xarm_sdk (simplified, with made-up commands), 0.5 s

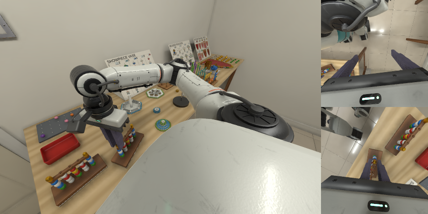R 372 -193 117, -1 0 -100, 97 24 -1, 22. L 195 285 290, 0 0 -100, 0 100 0, 128. Base. Head -60 39. Camera 113 -74 490, 39 -67 -63, -87 -50 0
right.set_servo_cartesian([371.8, -192.9, 116.8, -179.7, -0.1, 104.1])
right.set_gripper_position(144)
left.set_servo_cartesian([195.5, 284.6, 289.6, -180.0, 0.0, -180.0])
left.set_gripper_position(850)
base.move(0.0, 0.0, 0.0)
head.move(-59.9, 39.4)

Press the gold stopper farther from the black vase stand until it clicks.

right.set_servo_cartesian([350.8, -188.4, 184.9, -179.8, -0.2, 104.2])
right.set_gripper_position(382)
left.set_servo_cartesian([195.4, 284.7, 289.6, -180.0, 0.0, -180.0])
